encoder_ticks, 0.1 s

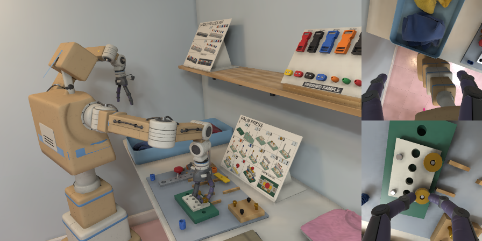R joints 74 83 -88 97 -75 -4 108, 277 -546 819, 0 0 -100, 100 -9 0, 21, tips 0 -18 145, 0 19 145. L joints 143 12 -115 90 -80 50 -109, 376 160 1132, 0 0 -100, 0 -100 0, 126, tips 0 75 146, 0 -74 147. Torso joints 484. Base. Camera -433 -1287 1497, 61 73 -30, 74 -67 -10
2891,2998,1048,3151,1191,2005,3275,21,0,-18,145,0,19,145,3670,2185,743,3072,1141,2612,811,126,0,75,146,0,-74,147,484,0,0,2048

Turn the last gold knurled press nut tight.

2885,2996,1058,3152,1186,2005,3397,6,0,13,127,0,-24,117,3669,2186,743,3072,1142,2611,811,126,0,75,146,0,-74,147,484,0,0,2048
